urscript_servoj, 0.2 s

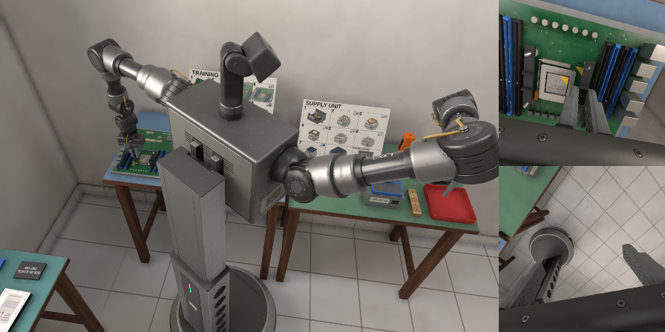R joints -15 130 15 114 -69 33 131, 400 -490 1321, 0 0 -100, 0 -100 0, 110. L joints 39 97 -127 102 -3 -6 121, 54 633 899, 0 -1 -100, -57 82 0, 11. Torso joints 931. Base. Camera -523 -547 2129, 53 44 -73, 67 -74 4
servoj([-0.2593, 2.2660, 0.2557, 1.9886, -1.1968, 0.5759, 2.2830]) # right
rq_move(0) # right
servoj([0.6892, 1.6847, -2.2182, 1.7761, -0.0461, -0.1123, 2.1118]) # left
rq_move(229) # left
set_torso([0.931])
set_base([0.000, 0.000, 0.0000])

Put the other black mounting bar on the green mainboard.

servoj([0.6829, 1.6658, -2.2291, 1.7614, -0.0276, -0.1133, 2.1197]) # left
rq_move(238) # left
set_base([0.000, 0.000, 0.0003])
